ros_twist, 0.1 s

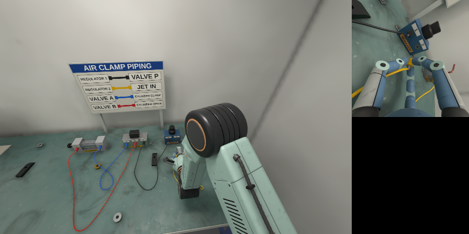R 535 123 902, 95 1 -31, 17 -86 48, 10, tips 0 -14 146, 12 5 146, -11 7 146. Base. Head -7 38. Camera 60 199 1522, 79 -10 -61, -13 -99 0

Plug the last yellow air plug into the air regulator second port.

twist: {linear: {x: 0.005, y: -0.002, z: -0.005}, angular: {x: 0.08, y: 0.07, z: 0.05}}
gripper: {position: 0.000}
thumb: {thumb_x: 0.000, thumb_y: 0.000, thumb_z: 0.000}
index: {index_x: 0.000, index_y: 0.000, index_z: 0.000}
middle: {middle_x: 0.000, middle_y: 0.000, middle_z: 0.000}
cmd_vel: {linear: {x: 0.000, y: 0.000}, angular: {z: 0.00}}
head: {pan: 0.00, tilt: 0.00}
